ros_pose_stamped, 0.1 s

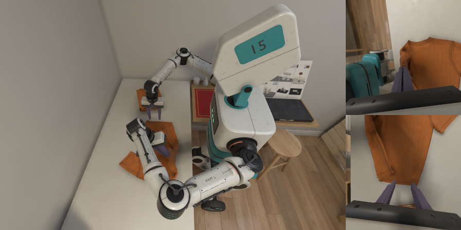R 471 -145 862, 0 0 -100, 100 4 0, 54. L 361 140 926, -46 -4 -89, 89 8 -46, 2. Base. Camera 309 506 1675, 4 -64 -77, -100 -8 1
right_pose: {position: {x: 0.4706, y: -0.1451, z: 0.8621}, orientation: {x: -0.694, y: -0.720, z: 0.001, w: 0.002}}
right_gripper: {position: 0.0539}
left_pose: {position: {x: 0.3608, y: 0.1402, z: 0.9259}, orientation: {x: -0.658, y: -0.716, z: 0.173, w: 0.160}}
left_gripper: {position: 0.0022}
base: {forward: 0.0000, left: 0.0000, turn_left: 0.000}

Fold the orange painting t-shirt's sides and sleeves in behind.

right_pose: {position: {x: 0.4706, y: -0.1452, z: 0.8619}, orientation: {x: -0.694, y: -0.720, z: 0.001, w: 0.002}}
left_pose: {position: {x: 0.3872, y: 0.1417, z: 0.9117}, orientation: {x: -0.655, y: -0.713, z: 0.185, w: 0.169}}
left_gripper: {position: 0.0000}
